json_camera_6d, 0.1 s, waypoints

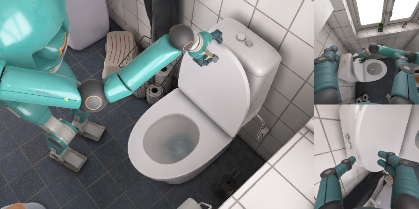R 191 -188 1052, 53 0 85, -54 77 34, 52, tips 0 -35 146, 12 34 147, -12 34 147. L -6 -425 762, 52 85 8, -84 53 -14, 126, tips 0 75 145, 12 -74 147, -12 -74 147. Camera 1652, 0 -51 -86
{"right": {"position": [0.191, -0.188, 1.052], "rotation": [0.656, 0.637, -0.404, -0.540, 0.771, 0.339], "gripper": 0.052, "thumb": [0.000, -0.035, 0.146], "index": [0.012, 0.034, 0.147], "middle": [-0.012, 0.034, 0.147]}, "left": {"position": [-0.006, -0.425, 0.762], "rotation": [0.162, -0.008, -0.987, -0.836, 0.531, -0.142], "gripper": 0.126, "thumb": [0.000, 0.075, 0.145], "index": [0.012, -0.074, 0.147], "middle": [-0.012, -0.074, 0.147]}}

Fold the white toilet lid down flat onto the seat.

{"right": {"position": [0.208, -0.200, 1.059], "rotation": [0.659, 0.630, -0.412, -0.538, 0.777, 0.327], "gripper": 0.052, "thumb": [0.000, -0.035, 0.146], "index": [0.012, 0.034, 0.147], "middle": [-0.012, 0.034, 0.147]}, "left": {"position": [-0.006, -0.425, 0.762], "rotation": [0.162, -0.009, -0.987, -0.836, 0.530, -0.142], "gripper": 0.126, "thumb": [0.000, 0.075, 0.145], "index": [0.012, -0.074, 0.147], "middle": [-0.012, -0.074, 0.147]}}
